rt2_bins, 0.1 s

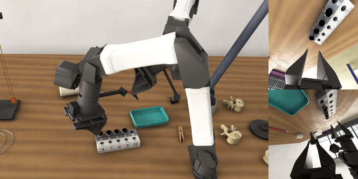R 282 95 142, 80 5 -60, 7 98 17, 18. L 402 219 84, 18 7 -98, -54 84 -4, 34. Camera 321 825 685, -4 -81 -59, -100 1 5

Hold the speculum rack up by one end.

0 128 128 128 128 128 128 203 125 127 128 129 129 117 3
